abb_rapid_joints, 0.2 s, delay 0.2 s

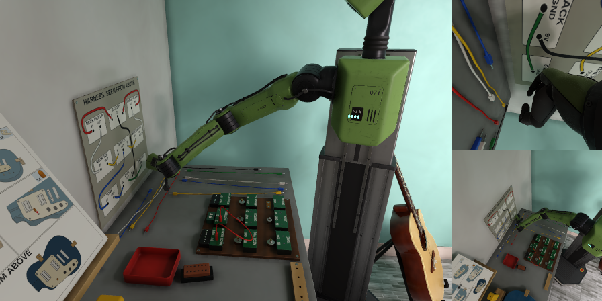R joints -13 62 67 -96 51, 148 -739 883, -86 -23 -47, 18 -97 14, 10, tips 17 29 107, 18 65 108, 6 44 74, -10 40 66. Torso joints 713. Base. Camera 1025 8 1412, -82 -42 -38, -45 90 -2
MoveAbsJ [-13.3,61.9,66.6,-96.2,50.8], vmax, fine, tool0;
g_MoveTo 10.5;
Set_thumb [17.2,28.8,106.6];
Set_index [17.7,65.0,107.8];
Set_middle [6.3,43.6,73.8];
Set_ring [-10.3,40.4,66.0];
Set_torso [713.2];
Set_base [0.0,0.0,0.0];

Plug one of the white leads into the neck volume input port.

MoveAbsJ [-13.5,59.1,63.8,-89.7,53.6], vmax, fine, tool0;
g_MoveTo 5.6;
Set_thumb [17.7,33.0,105.4];
Set_index [18.2,61.6,106.6];
Set_middle [6.3,43.7,74.0];
Set_ring [-10.3,40.4,66.1];
